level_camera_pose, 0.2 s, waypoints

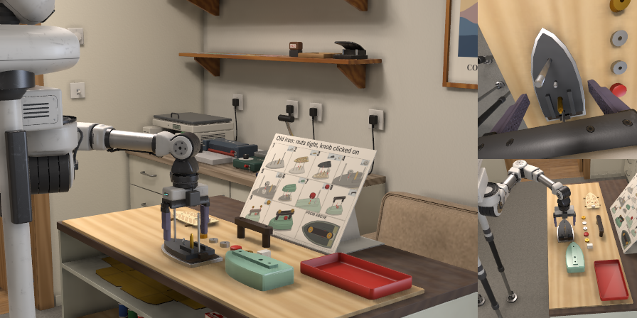R -137 509 1832, 0 100 -1, 80 1 60, 100. Base. Camera 580, 0 17 99, 100 0 0
R466627708500600499580501560100 B500500500

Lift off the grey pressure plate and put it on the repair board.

R466628708
